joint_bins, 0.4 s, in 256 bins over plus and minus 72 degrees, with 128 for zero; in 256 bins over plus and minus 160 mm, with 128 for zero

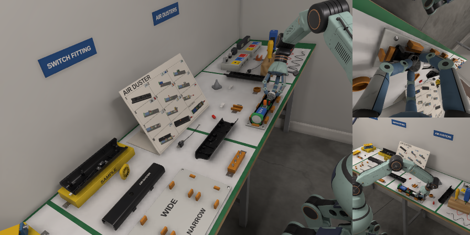R joints 36 46 74 28 82 -152, 436 -220 845, -13 56 -82, -20 80 57, 25, tips 0 -6 146, 25 13 148, -24 13 149. Torso joints 202. Base. Camera -105 837 1498, 65 -52 -55, -68 -72 -12

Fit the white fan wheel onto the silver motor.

128 130 126 129 131 128 15 128 128 128 128 128 128 128 128 128 128 128 128 128
